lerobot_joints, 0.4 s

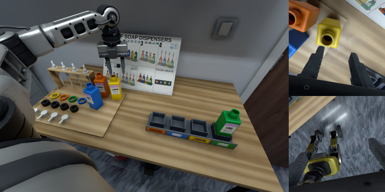R joints 149 47 -101 101 136 -113 60, 310 -211 444, 0 0 -100, 0 -100 0, 110. L joints 84 75 -75 91 -91 100 -121, 425 443 179, -1 0 -100, 67 -74 0, 45. Torso joints 480. Base. Head 37 42. Camera 107 50 470, 59 45 -67, 60 -80 0
{"right_j1.pos": 148.5, "right_j2.pos": 47.4, "right_j3.pos": -101.3, "right_j4.pos": 101.0, "right_j5.pos": 136.3, "right_j6.pos": -113.1, "right_j7.pos": 59.5, "right_grip.pos": 100, "left_j1.pos": 84.3, "left_j2.pos": 74.5, "left_j3.pos": -74.9, "left_j4.pos": 91.2, "left_j5.pos": -91.1, "left_j6.pos": 100.0, "left_j7.pos": -121.4, "left_grip.pos": 41, "t1.pos": 480.5, "forward.pos": 0.0, "left.pos": 0.0, "turn_left.pos": 0.0, "pan.pos": 37.0, "tilt.pos": 42.1}

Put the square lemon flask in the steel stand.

{"right_j1.pos": 148.5, "right_j2.pos": 47.4, "right_j3.pos": -101.3, "right_j4.pos": 101.0, "right_j5.pos": 136.3, "right_j6.pos": -113.1, "right_j7.pos": 59.5, "right_grip.pos": 100, "left_j1.pos": 83.9, "left_j2.pos": 76.5, "left_j3.pos": -74.4, "left_j4.pos": 88.6, "left_j5.pos": -91.5, "left_j6.pos": 99.7, "left_j7.pos": -125.1, "left_grip.pos": 41, "t1.pos": 480.5, "forward.pos": -0.2, "left.pos": 0.0, "turn_left.pos": 0.0, "pan.pos": 36.8, "tilt.pos": 42.0}
